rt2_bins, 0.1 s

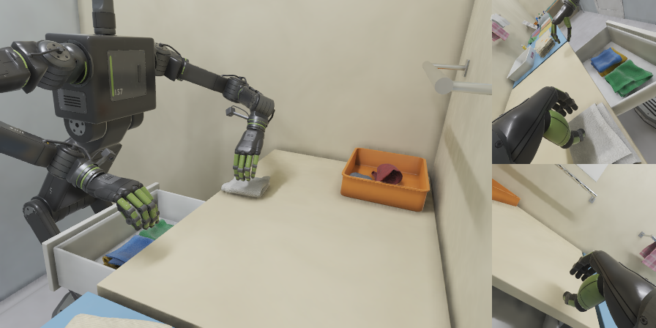R 396 -317 893, 50 7 -86, 87 0 50, 36, tips 15 21 124, 21 72 126, 4 72 125, -12 72 121, -28 75 109. L 463 79 889, 0 3 -100, -4 100 3, 40, tips 15 -19 124, 21 -74 126, 4 -74 126, -13 -75 122, -28 -77 109. Base. Camera 859 -877 1293, -35 87 -34, 92 39 5

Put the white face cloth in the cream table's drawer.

0 128 128 128 128 128 128 159 128 128 128 128 128 128 128 128 128 128 128 128 128 128 128 128 124 122 135 128 128 149 128 128 128 128 128 128 128 128 128 128 128 128 128 128 128 128 128 128
